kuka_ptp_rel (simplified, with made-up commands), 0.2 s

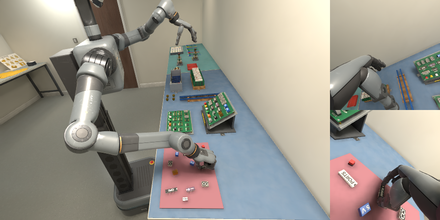R joints -25 59 -11 106 25 -34 42, 426 -474 876, 0 1 -100, 98 -20 0, 20, tips 17 21 123, 26 69 125, 6 44 70, -13 40 63. L joints 74 60 -45 123 66 -98 71, 551 95 1322, 0 0 -100, -100 0 0, 96, tips 17 13 122, 29 -106 123, 6 -107 125, -18 -107 121. Torso joints 803. Base. Camera 221 -877 1509, 11 82 -56, 97 -22 -12

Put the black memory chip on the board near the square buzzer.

R: PTP_REL {A1 -1.52, A2 2.88, A3 0.50, A4 4.03, A5 1.82, A6 -0.20, A7 -1.12}
R: GRIP(4.6)
